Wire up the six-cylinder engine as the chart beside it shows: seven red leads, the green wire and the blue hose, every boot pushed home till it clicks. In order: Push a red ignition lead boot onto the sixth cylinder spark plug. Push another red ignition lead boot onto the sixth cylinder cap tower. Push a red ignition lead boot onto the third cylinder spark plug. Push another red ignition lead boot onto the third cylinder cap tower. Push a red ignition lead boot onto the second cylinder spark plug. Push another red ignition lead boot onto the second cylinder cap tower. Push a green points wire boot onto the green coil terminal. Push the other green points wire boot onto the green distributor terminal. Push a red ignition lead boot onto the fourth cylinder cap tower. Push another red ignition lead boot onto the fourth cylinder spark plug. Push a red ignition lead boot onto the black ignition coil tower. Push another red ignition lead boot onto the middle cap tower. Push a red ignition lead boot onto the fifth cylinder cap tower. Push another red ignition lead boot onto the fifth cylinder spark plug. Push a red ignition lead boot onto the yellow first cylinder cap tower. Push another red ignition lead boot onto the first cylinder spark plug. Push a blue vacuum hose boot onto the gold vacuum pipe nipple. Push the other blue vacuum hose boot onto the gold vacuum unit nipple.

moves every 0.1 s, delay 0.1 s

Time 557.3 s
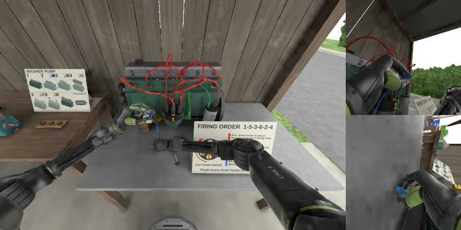C541 R481664360496570571402512483029t515524625i524568625m506569626r490540566l478539559e566592302 L474579341600502498497586449009t515466624i525443626m506442625r490458556l478459551e386594270 E500541

Ri500501500
Rt500506500i500495500m500494500
hold
Rt500506500m500494500
Rt500505500i500495500m501494500
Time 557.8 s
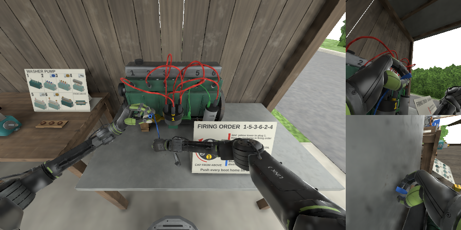C541 R481664360496570571402512483021t515529625i524565625m506564626r490540566l478539559e566592302 L474579341600502498497586449009t515466624i525443626m506442625r490458556l478459551e386594270 E500541

Rt500505500i500495500m501494500
Rt500505500i500495500m500494500
Rt500506500i500495500m500494500
Rt500504500i500499500m500494500
